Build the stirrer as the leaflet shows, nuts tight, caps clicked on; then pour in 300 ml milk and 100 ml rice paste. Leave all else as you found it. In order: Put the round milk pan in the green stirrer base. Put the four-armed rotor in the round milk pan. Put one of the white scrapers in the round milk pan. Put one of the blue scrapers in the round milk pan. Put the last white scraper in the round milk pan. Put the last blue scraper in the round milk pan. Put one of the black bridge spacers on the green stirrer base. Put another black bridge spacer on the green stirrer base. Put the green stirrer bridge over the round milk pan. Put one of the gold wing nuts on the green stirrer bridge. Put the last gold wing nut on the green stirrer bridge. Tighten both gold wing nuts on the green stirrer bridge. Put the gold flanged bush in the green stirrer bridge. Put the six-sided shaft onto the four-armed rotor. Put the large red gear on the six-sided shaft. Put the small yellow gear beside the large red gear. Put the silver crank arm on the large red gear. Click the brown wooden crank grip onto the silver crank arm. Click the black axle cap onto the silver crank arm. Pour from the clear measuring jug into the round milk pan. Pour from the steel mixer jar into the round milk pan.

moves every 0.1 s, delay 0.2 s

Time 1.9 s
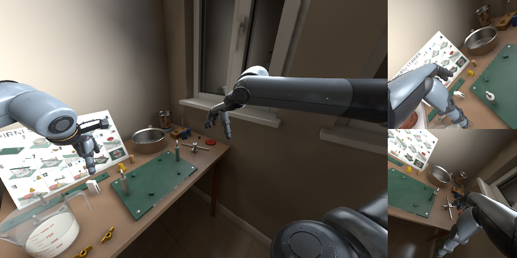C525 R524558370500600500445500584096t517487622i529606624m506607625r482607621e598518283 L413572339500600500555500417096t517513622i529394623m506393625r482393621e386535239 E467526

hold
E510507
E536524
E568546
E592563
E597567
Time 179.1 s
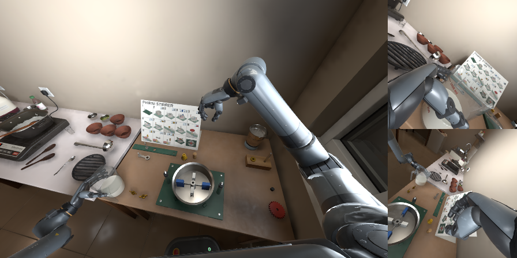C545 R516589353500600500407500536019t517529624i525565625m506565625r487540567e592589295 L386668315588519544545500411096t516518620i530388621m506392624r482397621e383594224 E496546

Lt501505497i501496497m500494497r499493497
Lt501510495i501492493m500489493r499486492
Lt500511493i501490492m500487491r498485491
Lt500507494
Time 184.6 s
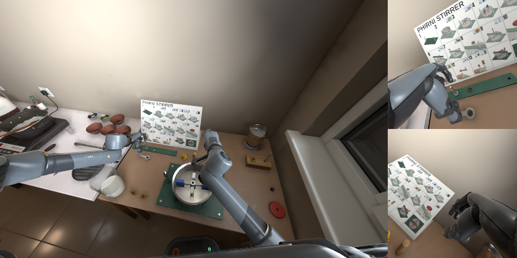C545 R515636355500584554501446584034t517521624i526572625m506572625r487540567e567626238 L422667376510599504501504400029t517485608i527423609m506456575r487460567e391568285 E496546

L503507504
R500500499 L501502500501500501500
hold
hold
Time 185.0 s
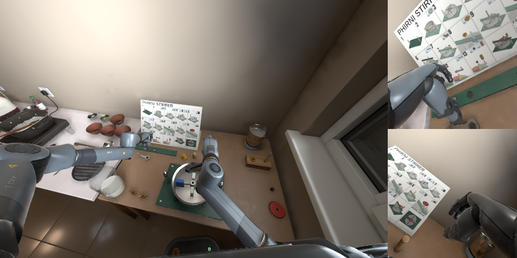C545 R515639353505582557508443582034t517521624i526572625m506572625r487540567e566626236 L424672381500600504497504400029t517485608i527423609m506456575r487460567e396570288 E496546

L500500500
hold
hold
hold
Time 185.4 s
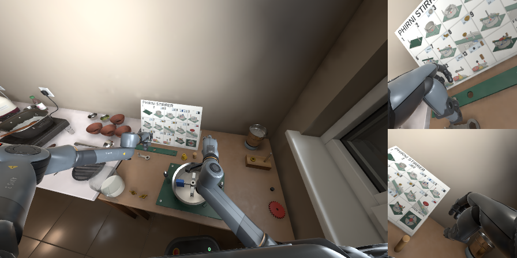C545 R515639353505582557508443582034t517521624i526572625m506572625r487540567e567626237 L424672381500600505497505400029t517485608i527423609m506456575r487460567e396571288 E496546

hold
hold
L499501500
hold
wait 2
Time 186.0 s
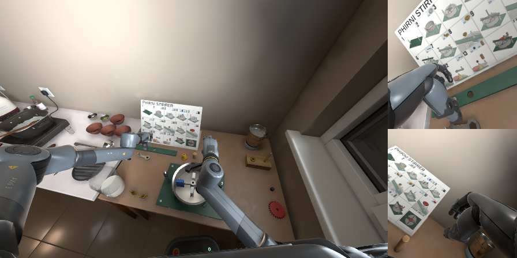C545 R515639353505582557508443582034t517521624i526572625m506572625r487540567e567626237 L424673381500600505497505400029t517485608i527423609m506456575r487460567e396571288 E496546

L503506500
L507513500499501500500
L511522501
L512528502500501500500
L510529501
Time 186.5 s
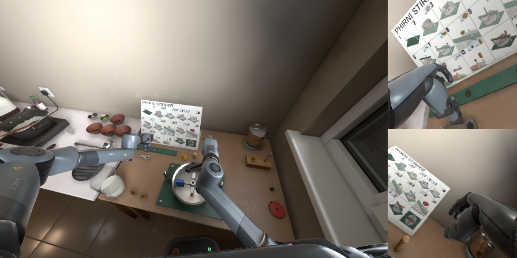C545 R515639353505582557508443582034t517521624i526572625m506572625r487540567e567626237 L425675381500600504497504400029t517485608i527423609m506456575r487460567e398574289 E496546

L505524501
L502517501
L501512500
L501507500
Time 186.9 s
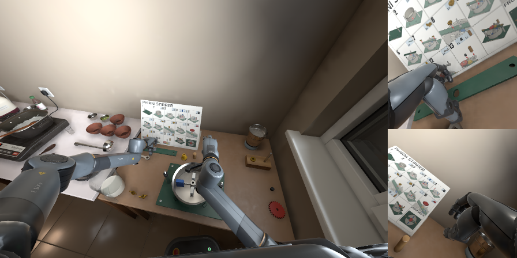C545 R515639353505582557508443582034t517521624i526572625m506572625r487540567e567626237 L429687382500600504496504400029t517485608i527423609m506456575r487460567e405584289 E496546

L500505500
hold
hold
Lt500495500i500505500
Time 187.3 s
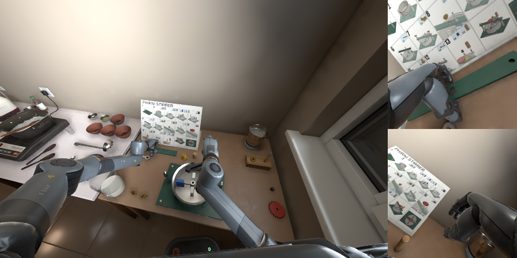C545 R515638353505582557508443582034t517521624i526572625m506572625r487540567e566626237 L429690382500600504496504400029t518485608i527423609m506456575r487460567e407588289 E496546

hold
Li500505500
Lt500496500i500505500
Li500499500
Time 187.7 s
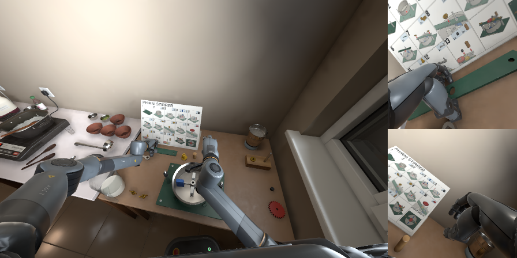C545 R515639353505582557508443582034t517521624i526572625m506572625r487540567e566626237 L429690382500600504496504400023t517481607i526428609m506456575r487460567e407588289 E496546

Lt500499500i500502499
Lt500493499i499509497m500500497r500500498
Lt501487497i499515494r500500497
Lt501485497i499516494m500500497
Lt502483496i499516493m500500497r500500497
Lm500500497r500500497
Lm500500497
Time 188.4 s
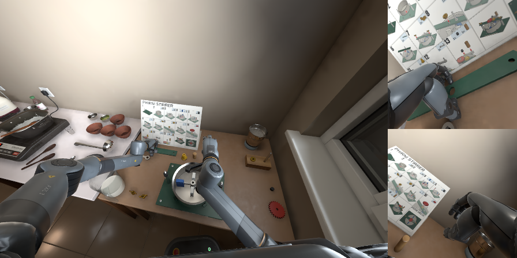C545 R515639353505582557508443582034t517521624i526572625m506572625r487540567e566626237 L429690382500600504496504400021t517480607i526430608m506456572r487460564e407588289 E496546

Lm500500497r500500497
L500502500
L500500500m500500497r500499497
L500494500500502500500
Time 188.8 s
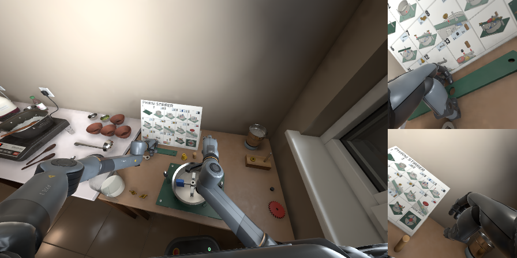C545 R515638353505582557508443582034t517521624i526572625m506572625r487540567e566626237 L429690382500600504496504400020t517479607i526429609m506456568r487460561e407588289 E496546

L500484498500504500500i499517493m500500497r500499498e488483502
L501472496501508499500e481473501
L502463491501512500500
L502457486500514500500m500499499r500499499
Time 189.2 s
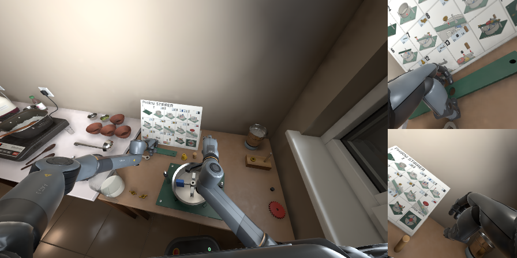C545 R515639353505582557508443582034t517521624i526572625m506572625r487540567e567626236 L430688381500600503493503400020t516479608i526430609m506456565r487459558e405584289 E496546

L503456482500516500500
L504458478500517499500
L504460476499516500500
L504461473499516500500
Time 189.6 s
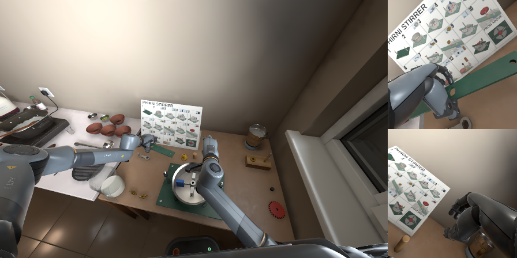C545 R515639353505582557508443582034t517521624i526572625m506572625r487540567e567626237 L431671376501600505473505404020t516479608i526430609m506455564r487458557e394569287 E496546

L505464471499517500500
L506467468499517499500
L507469465500516499500
L507473462500516500500
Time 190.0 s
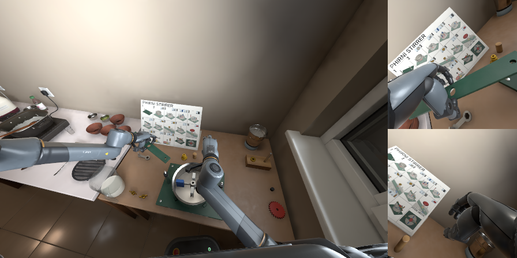C545 R515639353505582557508443582034t517521624i526572625m506572625r487540567e567626237 L432655365502600504451504413020t516479608i526430609m506455563r486458556e386552282 E496546

L507477460499517500500
L507483460499516500500
L507490461499515500500
L506496467499512500500
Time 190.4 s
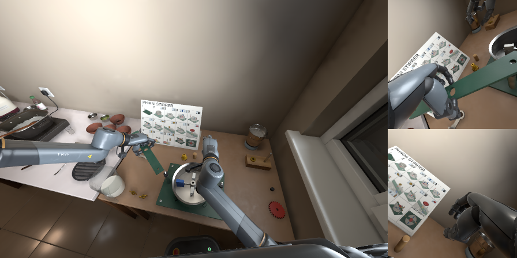C545 R515639353505582557508443582034t517521624i526572625m506572625r487540567e567626237 L436643347503600503429504430020t516479608i526430609m506455563r486458556e381538271 E496546

L504499477499509500500
L502500487499505499500
L501500495
Lt504483494r500499500
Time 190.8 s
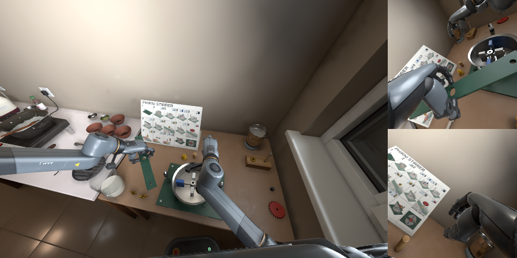C545 R515639353505582557508443582034t517521624i526572625m506572625r487540567e567626237 L438642335503600502419504442020t516479608i526430609m506455564r486458556e379536266 E496546

hold
hold
B500500497
B500500487
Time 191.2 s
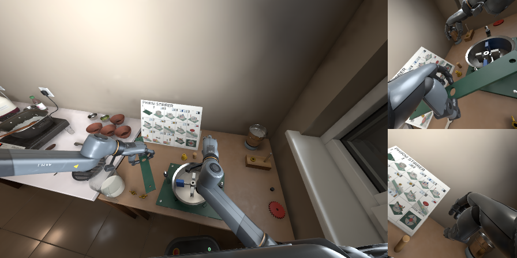C545 R515639353505582557508443582034t517521624i526572625m506572625r487540567e567626237 L438642334504600502419504442020t517479608i526430609m506455563r486457556e379536266 E496546

B500500472
R502500500 L502499501 B500500456
B500500445
B500500436
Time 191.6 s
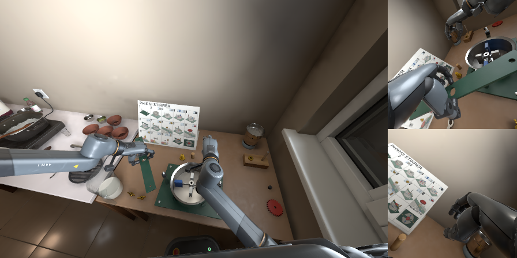C545 R515639353506582557508443582034t517521624i526572625m506572625r487540567e568626236 L438642334504600502419504442020t517479608i526430609m506455563r486457556e381536269 E496546

L501499500 B500500430
R501500499 B500500426
B500500426
B500500429
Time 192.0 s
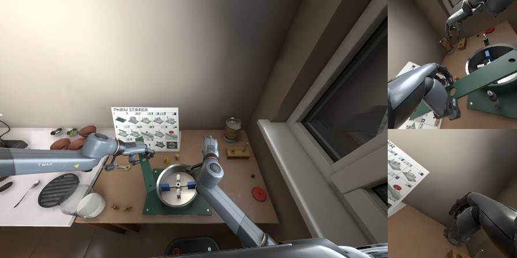C545 R515639353505582557508443582034t517521624i526572625m506572625r487540567e567626236 L438642334504600502419504442020t517479608i526430609m506455563r486457556e379536266 E496546

B500500434
B500500443
B500500455
R499499499 B500500468
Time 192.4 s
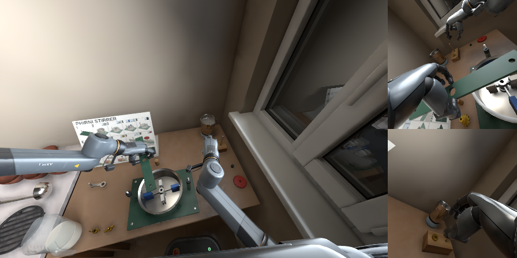C545 R516639353505582557508443582034t517521624i526572625m506572625r487540567e567626236 L438642334504600502419504442020t517479608i526430609m506455563r486457556e379536266 E496546

R498499499 B500500483
L498499499
hold
R499500500
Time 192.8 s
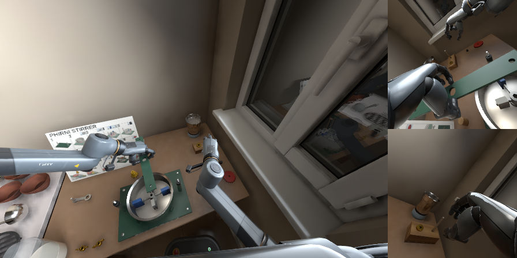C545 R515639353505582557508443582034t517521624i526572625m506572625r487540567e567626236 L438642334504600502419504442020t517479608i526430609m506455563r486457556e379536266 E496546

hold
hold
hold
L501499498500503500500
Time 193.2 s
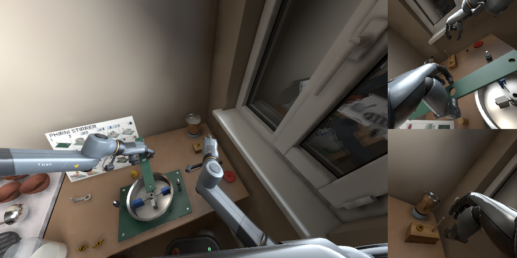C545 R515639353505582557508443582034t517521624i526572625m506572625r487540567e567626237 L438642334504600502419504442020t517479608i526430609m506455563r486457556e379536266 E496546

L501498495500506500500
L502498492500510500500
L504498489500515500500e500503501
L505498487500518500500e499505500
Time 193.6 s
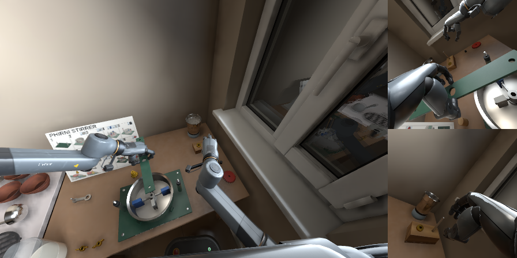C545 R515639353505582557508443582034t517521624i526572625m506572625r487540567e567626237 L438642333504600501416504446020t517479608i526430609m506455563r486457556e379536267 E496546

L504498486500519500500e499506500
L504498486500520500500e498506499
L504498486500520500500e500503502
L505498485500519500500e503500506
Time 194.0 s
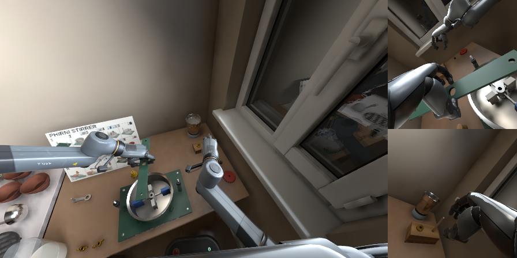C545 R515639353505582557508443582034t517521624i526572625m506572625r487540567e567626237 L440642327504600501404504472020t517479608i526430609m506455563r486457556e379538266 E496546

L505498486500519500500
L505498486500519500500
L505498486500519500500
L505499486500520500500
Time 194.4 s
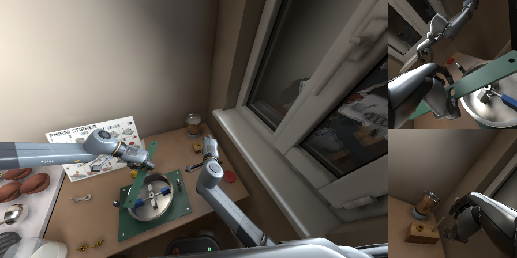C545 R515639353505582557508443582034t517521624i526572625m506572625r487540567e567626237 L442641322504600500400504497020t517479608i526430609m506455563r486457556e380538268 E496546

L505499486500520500500
L505499486500519500500
L505499486500519500500
L505500486500519500500
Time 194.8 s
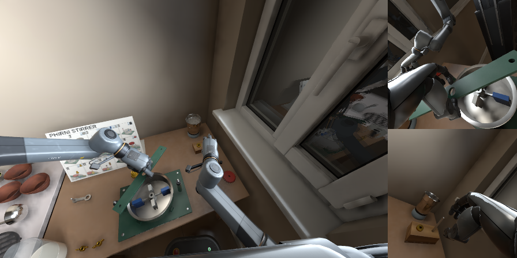C545 R515639353505582557508443582034t517521624i526572625m506572625r487540567e567626237 L444641316504600499404504527020t517479608i526430609m506455563r486457556e381539272 E496546

L505501486500520500500
L505502486500520500500
L505502486500519500500e509499513
L505503486500519500500e511498514
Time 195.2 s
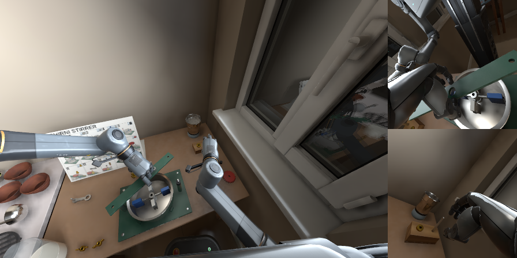C545 R515639353505582557508443582034t517521624i526572625m506572625r487540567e567626237 L446642309504600498418504557020t517479608i526430609m506455563r486457556e384539277 E496546

L504505487500519500500
L503507489500518500500t504483493
L503507493500517500500
L502506495499513500500
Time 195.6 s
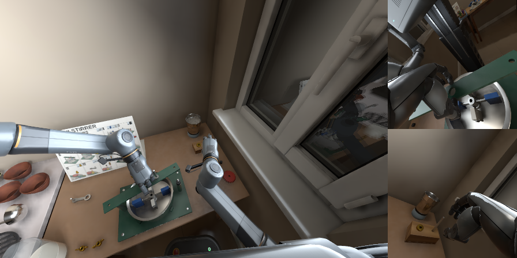C545 R515638353505582557508443582034t517521624i526572625m506572625r487540567e566626237 L447643303503600497437504578020t517479608i526430609m506455563r486457556e388538283 E496546

L501504498500508500500
L501502499
hold
hold
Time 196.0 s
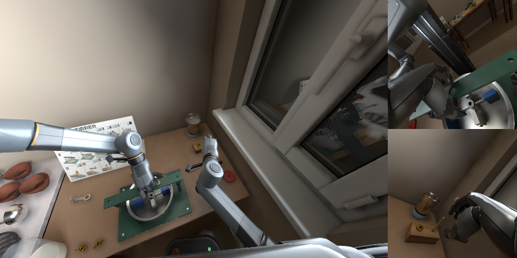C545 R515638353505582557508443582034t517521624i526572625m506572625r487540567e566626237 L448646302503600497451504587020t517479608i526430609m506455563r486457556e391540286 E496546

hold
hold
L499501500500500501500
L499504501
L499507502501501501500
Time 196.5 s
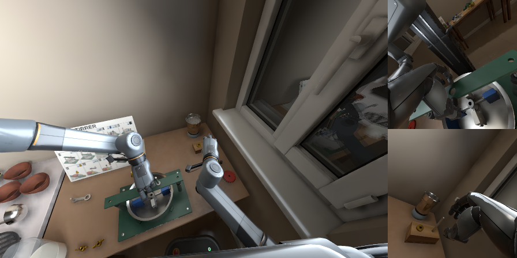C545 R515638353505582557508443582034t517521624i526572625m506572625r487540567e567626237 L448646302503600497451504587020t517479608i526430609m506455563r486457556e391540286 E496546

L498509502
L498508502501501501500
L499506502
hold
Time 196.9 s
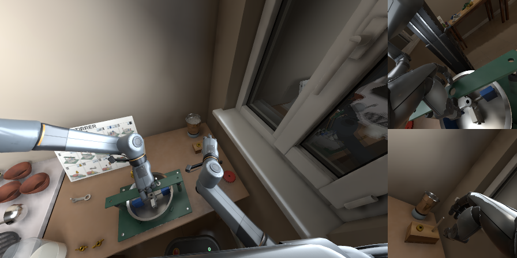C545 R515638353505582557508443582034t517521624i526572625m506572625r487540567e567626237 L448650302501600497452503588020t517479608i526430609m506455563r486457556e392542287 E496546

hold
hold
hold
hold
L500500500
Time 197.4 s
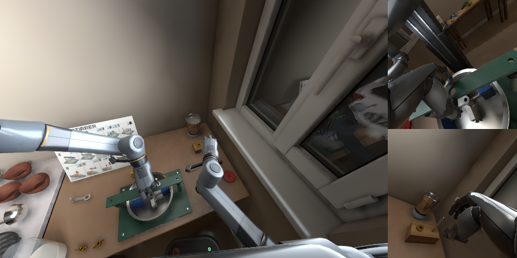C545 R515638353505582557508443582034t517521624i526572625m506572625r487540567e567626237 L447651303501600498453502588020t517479608i526430609m506455563r486457556e393543288 E496546

L500501500500500499500
L500503500
L500504500
L501504500
L500503500
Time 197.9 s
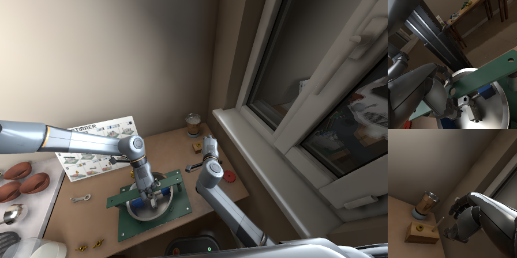C545 R515638353505582557508443582034t517521624i526572625m506572625r487540567e567626237 L447653303501600498453503588020t517479608i526430609m506455563r486457556e393544288 E496546

L500501500
hold
hold
hold
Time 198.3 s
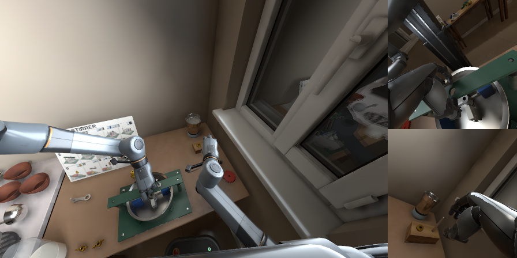C545 R515638353505582557508443582034t517521624i526572625m506572625r487540567e567626237 L447654303501600498453503588020t517479608i526430610m506455563r486457556e393545289 E496546

hold
L500502499
L500506499
L500508500
L499508500
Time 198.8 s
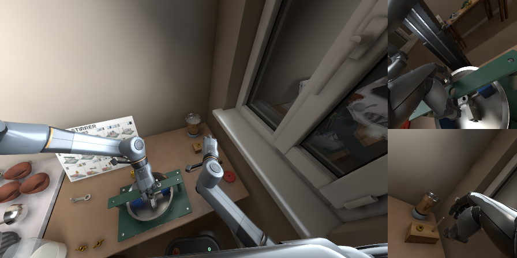C545 R515638353505582557508443582034t517521624i526572625m506572625r487540567e567626237 L447655303502600498453503588020t517479608i526430610m506455563r486457556e393545289 E496546

L500505499
hold
hold
L501503500
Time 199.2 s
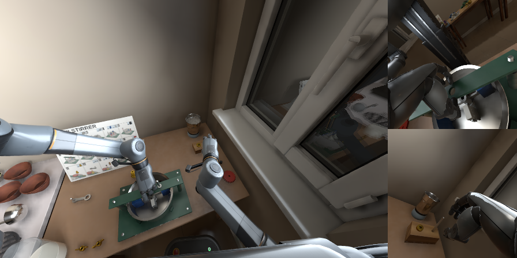C545 R515638353505582557508443582034t517521624i526572625m506572625r487540567e566626237 L447657303502600498453503588020t517479607i526429609m506455563r486457556e393547290 E496546

hold
L500503500
hold
L499500500
L500500499
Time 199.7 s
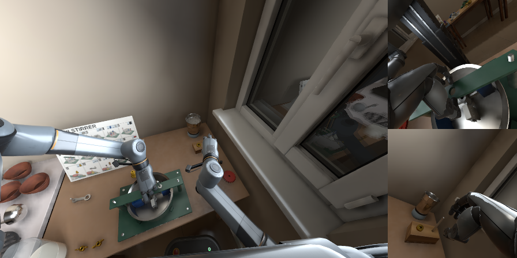C545 R515638353505582557508443582034t517521624i526572625m506572625r487540567e567626237 L447658303501600498453503588020t517479608i526429609m506455563r486457556e394547290 E496546

L500501499
hold
hold
hold
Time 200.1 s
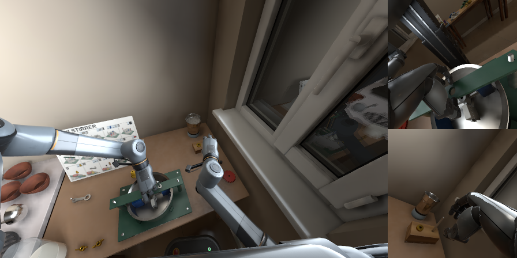C545 R515638353505582557508443582034t517521624i526572625m506572625r487540567e566626237 L447658303501600498453503588021t517480608i526429610m506455563r486457556e394548290 E496546

Lt502491497i499509497
Lt500500501i500501500
Lt500501500i500499500
Lt500502500i500498500
L500501500t500503500i500498500
Lt500503500i500498500
Lt500509505i501491503m500501504r500502504
L500500500t500507504m500502507r500503506
Lt500504503i500495503m500502507r500502507
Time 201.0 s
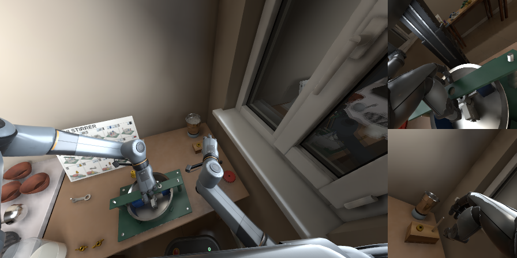C545 R515638353505582557508443582034t517521624i526572625m506572625r487540567e567626237 L447659303501600498453503588025t517482608i526426610m506455563r486457556e394548290 E496546

Li500499501m500500506r500501506
Lm500499505r500500504
hold
Lm500500502r500500501
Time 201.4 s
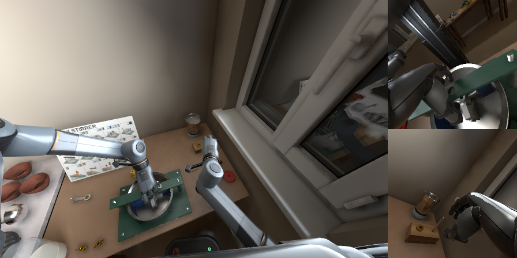C545 R515638353505582557508443582034t517521624i526572625m506572625r487540567e567626237 L447659303501600498453503588034t517489612i527419613m506457571r487460564e394548290 E496546

Lr500500501
hold
L500497500
L500493500
L500489500
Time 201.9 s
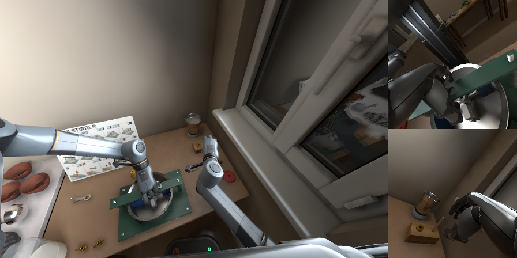C545 R515638353505582557508443582034t517521624i526572625m506572625r487540567e567626237 L447659303501600498453503588034t517488612i527419613m506456575r487460567e394548290 E496546

L500488499
L501491499
L500496500
L500499500
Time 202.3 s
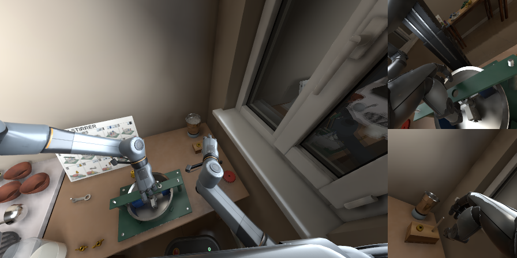C545 R515638353505582557508443582034t517521624i526572625m506572625r487540567e567626237 L447654303501600498453502588034t517488612i527419613m506456575r487460567e393545289 E496546

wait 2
Li500499501m500500501
Lt500504505i500494507m500499511
Lt500513510i501484511m500490531
Lt500519510i502479509m500462546
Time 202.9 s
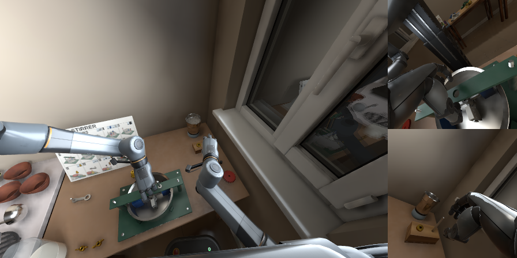C545 R515638353505582557508443582034t517521624i526572625m506572625r487540567e567626237 L447654303501600498453503588034t517488612i527419613m506456575r487460567e393545288 E496546

Lt500519505i502483503m500440537
Lm500448517
Lt500505499m500474501
Lt500502499m500490499
